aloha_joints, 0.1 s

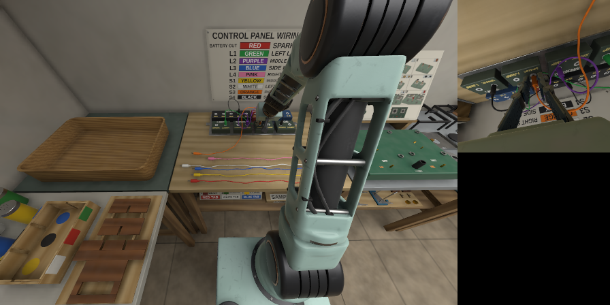R joints -2 22 -8 115 34 9 -36, 624 -35 69, 59 -1 -81, 1 100 0, 20. Torso joints 292. Base. Camera -2 135 564, 65 0 -76, -1 -100 0
[-0.036, 0.388, -0.134, 2.002, 0.599, 0.155, -0.627, 0.15, 0.292, 0.000, 0.000, 0.000]

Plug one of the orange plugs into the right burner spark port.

[-0.045, 0.389, -0.144, 1.997, 0.595, 0.161, -0.621, 0.20, 0.292, 0.000, 0.000, 0.000]
